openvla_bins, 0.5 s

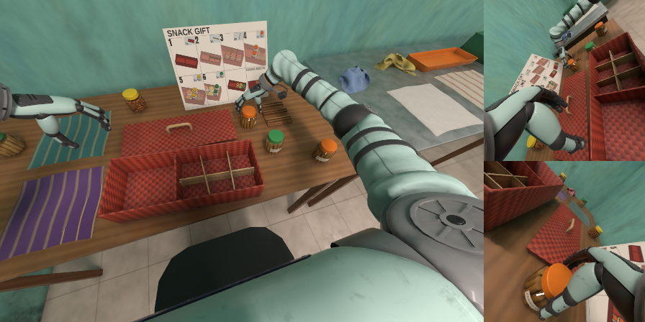R 31 -207 664, -4 51 86, -100 1 -5, 76, tips 12 -5 105, 18 83 105, 3 84 105. L -336 -58 356, -4 51 86, -62 66 -42, 56, tips 13 -5 104, 18 -74 106, 3 -73 105. Base. Head -17 52. Camera 542, 4 -51 -86

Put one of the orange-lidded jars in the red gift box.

128 129 129 128 128 128 178 128 136 128 128 117 127 128 119 128 128 128 128 128 128 128 177 128 128 128 128 128 128 128 128 128 128 128 128 128 128
